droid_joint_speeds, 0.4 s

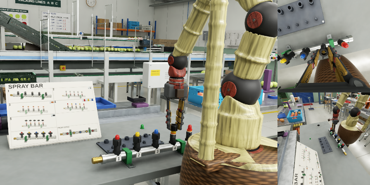R joints -5 -15 39 126 0 31 -162, 345 26 985, 0 -1 -100, -22 -98 1, 32. Torso joints 263. Base. Camera -601 763 1337, 85 -50 -18, -50 -87 4

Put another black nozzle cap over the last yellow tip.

[-0.01, 0.06, 0.06, -0.02, 0.00, -0.11, 0.01, 1.00, 0.000, 0.000, 0.000, 0.000]
